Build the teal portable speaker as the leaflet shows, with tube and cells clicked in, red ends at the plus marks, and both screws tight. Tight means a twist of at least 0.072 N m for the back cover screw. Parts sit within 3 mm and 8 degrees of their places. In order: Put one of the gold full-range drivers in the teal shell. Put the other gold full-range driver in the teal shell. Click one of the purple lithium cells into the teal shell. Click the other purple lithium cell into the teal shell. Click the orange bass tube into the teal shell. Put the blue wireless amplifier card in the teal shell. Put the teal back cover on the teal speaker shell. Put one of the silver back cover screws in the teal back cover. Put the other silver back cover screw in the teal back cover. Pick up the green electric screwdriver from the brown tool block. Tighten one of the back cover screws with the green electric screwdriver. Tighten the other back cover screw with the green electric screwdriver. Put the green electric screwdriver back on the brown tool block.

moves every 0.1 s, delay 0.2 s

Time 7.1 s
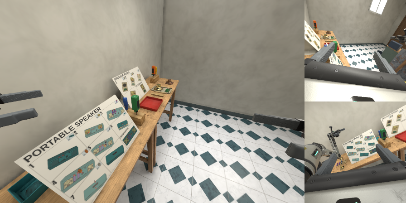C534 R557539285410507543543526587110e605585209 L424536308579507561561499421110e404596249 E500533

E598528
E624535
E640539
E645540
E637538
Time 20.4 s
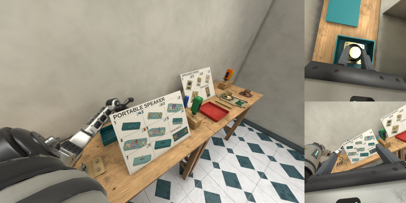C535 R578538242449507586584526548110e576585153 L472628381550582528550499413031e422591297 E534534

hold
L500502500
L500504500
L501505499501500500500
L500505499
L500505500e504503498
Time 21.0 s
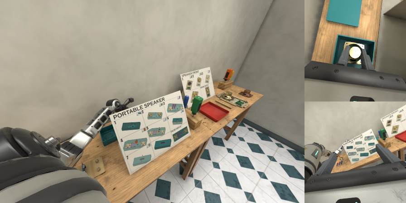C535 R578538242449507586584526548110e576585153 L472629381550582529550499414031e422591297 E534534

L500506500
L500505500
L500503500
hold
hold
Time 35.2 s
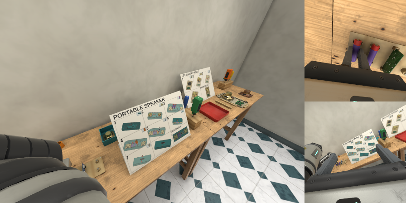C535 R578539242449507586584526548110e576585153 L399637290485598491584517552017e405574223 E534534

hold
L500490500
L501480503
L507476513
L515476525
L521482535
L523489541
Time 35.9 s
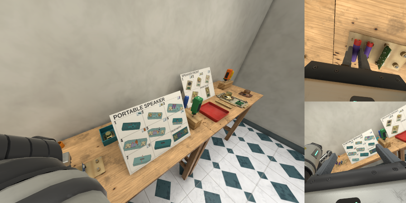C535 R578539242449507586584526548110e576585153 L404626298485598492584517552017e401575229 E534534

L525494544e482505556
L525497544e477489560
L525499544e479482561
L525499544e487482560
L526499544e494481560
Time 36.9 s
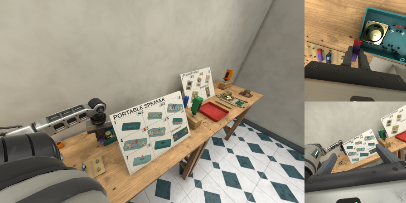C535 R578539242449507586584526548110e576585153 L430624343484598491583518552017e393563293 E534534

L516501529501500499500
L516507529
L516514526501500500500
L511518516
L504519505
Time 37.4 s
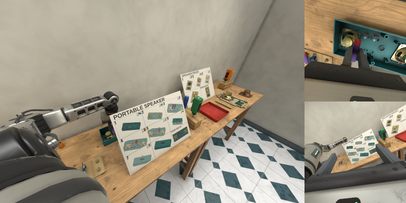C535 R578539242449507586584526548110e575585153 L439626359485598491583518553017e404566307 E534534

L500512500
L500504499
hold
hold
L500500500
L500502500
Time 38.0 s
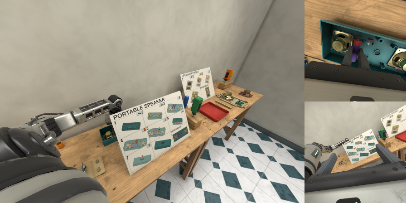C535 R578539242449507586584526548110e575585153 L440632360485598492583517553017e406569307 E534534

L500505500
L500506500
L500506500
L501505500
L501505500
L500505500
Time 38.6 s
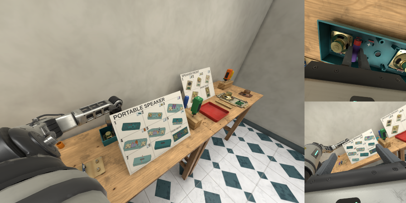C535 R578539242449507586584526548110e575585153 L440634360485598492583517553017e407570307 E534534

L500506500
L500506500
L500507500
L500509500
L500506500
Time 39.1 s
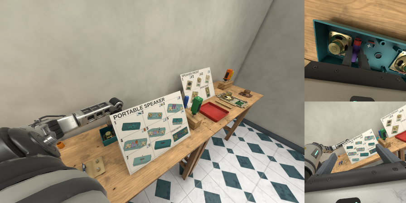C535 R578539242449507586584526548110e575585153 L440637361485598492583517553017e407571307 E534534

L500501500
L500500500
hold
hold
L500500500500500500510
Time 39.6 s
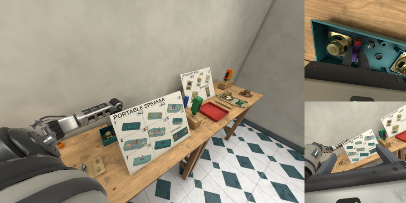C535 R578539242449507586584526548110e575585153 L440637360485598492583517553017e407571307 E534534

L500500500500500500506
hold
hold
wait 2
L500490500
L499479499
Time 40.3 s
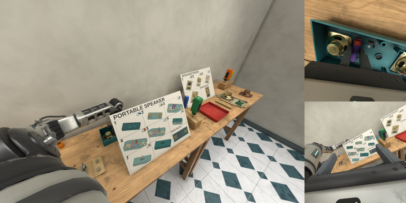C535 R578539242449507586584526548110e575585153 L440638360485598492583517553023e407571307 E534534

L496470494500500499500
L493468487
L491478482501500499500
L490491478501500498500
L490498477e481479486
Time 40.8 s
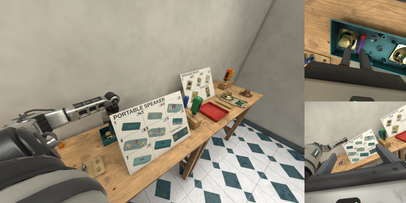C535 R578539242449507586584526548110e575585153 L437624355486599493583516553023e399560305 E534534

L490499476500500498500e485498478
L487499470500500498500e485517463
L482500462501500498504
L478500458501500498500
L477500456501500498500
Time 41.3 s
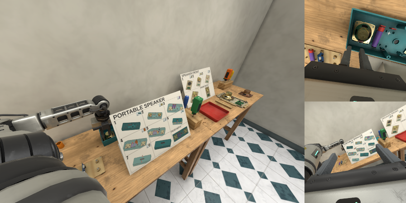C535 R578539242449507586584526548110e576585153 L431623340490599495584511553026e389561288 E534534

L477501455501500497500
L477501454501500497503e503514431
L477502454502500498500e514519428
L478503454502500498500e525520429
L480507457501500498500e532519436
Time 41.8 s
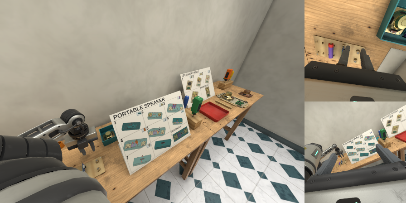C535 R578539242449507586584526548110e576585153 L418623315496600498584505553030e389569251 E534534

L482511461500500497500e533513446
L487514471500500498500e530511462
L492516483501500499500e521508478
L497512492e510503490
L499505497
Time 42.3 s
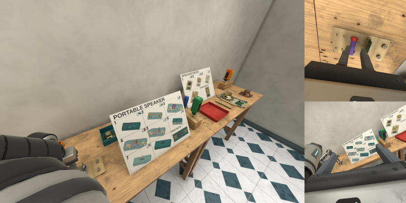C535 R578539242449507586584526548110e576585153 L409629297500600500585500553030e405576225 E534534

hold
hold
L500508500
L499515499499499500500
L499515500
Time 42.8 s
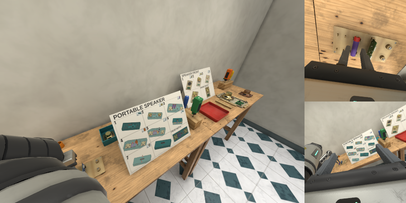C535 R578539242449507586584526548110e576585153 L409632296500600500585500553030e406576224 E534534

L500511500
L501507500
L500504500
hold
L500500500
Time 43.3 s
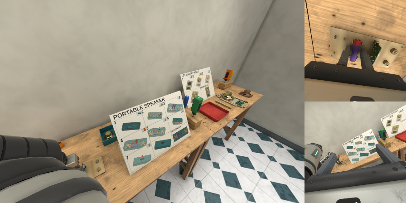C535 R578539242449507586584526548110e576585153 L409637296500600499584500554030e407578224 E534534

L500500500500500500470
hold
L500500500
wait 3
L500489500
L502478503
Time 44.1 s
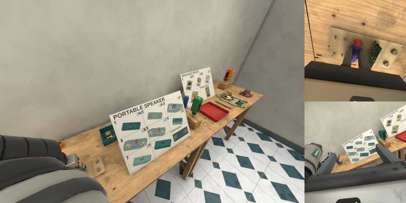C535 R578539242449507586584526548110e576585153 L409637296500600499584500554017e407578224 E534534

L509475516
L517477532
L522483542
L525490546e485510557
L526495548e479496561
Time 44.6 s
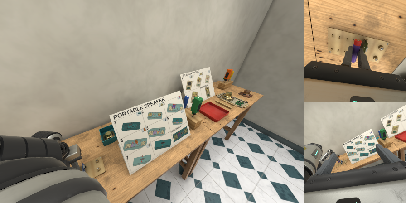C535 R578539242449507586584526548110e576585153 L414626306500600500584500554017e401581238 E534534

L526498548e480488562
L526499548e486485562
L527499548e496488560
L527500548
L527500548
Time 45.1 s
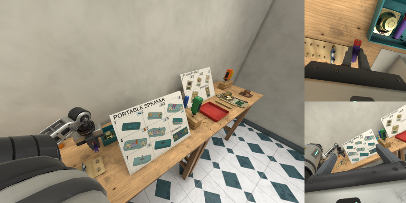C535 R578539242449507586584526548110e576585153 L428624332499600499584501554017e394576273 E534534

L526499548
L526500548
L524506543e527504538
L520512536e528510527
L513519520
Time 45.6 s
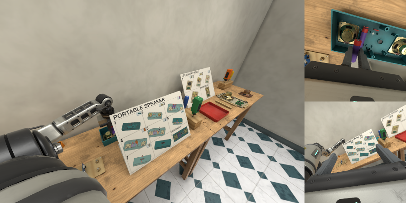C535 R578539242449507586584526548110e575585153 L442625358499600499584502554017e404574300 E534534

L505521506
L502515500
hold
hold
hold
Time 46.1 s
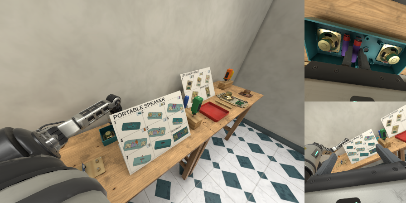C535 R578539242449507586584526548110e576585153 L446632365500600499584501554017e410577303 E534534

hold
L501502499
L502504498
L501506499
L500506500
L500505500
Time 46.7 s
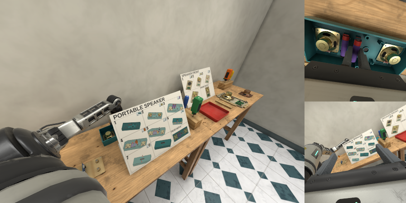C535 R578539242449507586584526548110e576585153 L447634364500600499584500554017e410578303 E534534

L500505500
L500506500
L500506500
L500506499
L500508499
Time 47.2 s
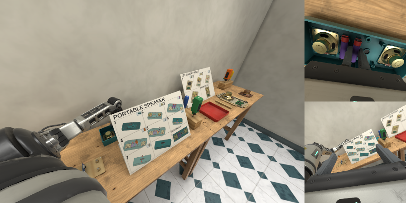C535 R578539242449507586584526548110e576585153 L447636365500600499584500554017e411579303 E534534

L500509499
L500504499
L500501500
L500500500
hold
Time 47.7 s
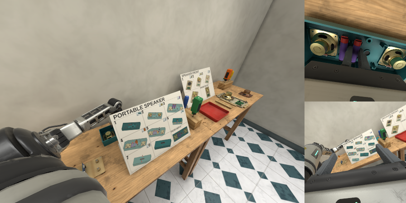C535 R578539242449507586584526548110e576585153 L447638365500600500584500554017e411579303 E534534

hold
L500500500500500500510
L500500500500500500506
hold
hold
hold
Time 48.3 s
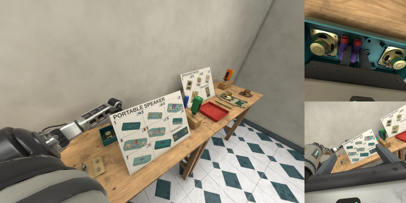C535 R578539242449507586584526548110e576585153 L447638365500600500584500554023e411579303 E534534

hold
L500490500
L499479499
L493471497502500501500
L483470494503500502500
L469480490505500503500e474485481
L457492486506500504507e472489470
